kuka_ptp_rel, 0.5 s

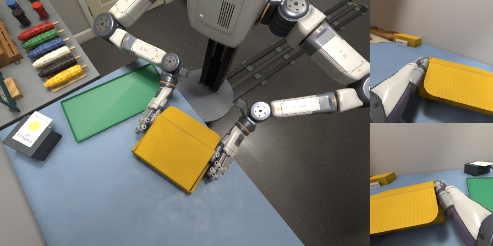R joints 59 26 -84 119 -2 -78 133, 541 48 862, 44 64 -63, 88 -44 18, 26, tips 44 107 74, 27 143 97, 4 154 102, -18 145 97, -40 123 85. L joints 78 74 -104 127 -2 -38 145, 540 219 860, 44 -64 -63, -88 -44 -17, 27, tips 46 -106 75, 27 -143 97, 4 -153 102, -17 -145 98, -40 -123 85. Torso joints 587. Base. Camera 736 211 1537, -33 -15 -93, -53 85 5

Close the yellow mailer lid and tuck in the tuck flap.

R: PTP_REL {A1 0.47, A2 -0.42, A3 -1.33, A4 -0.30, A5 -0.43, A6 -1.53, A7 -2.85}
R: GRIP(33.1)
R: SET_thumb({thumb_x 7.1, thumb_y -2.1, thumb_z -0.9})
L: PTP_REL {A1 -0.54, A2 -0.25, A3 -0.51, A4 -0.05, A5 -1.47, A6 -1.36, A7 -2.79}
L: GRIP(36.8)
L: SET_thumb({thumb_x 6.0, thumb_y 2.9, thumb_z -2.2})
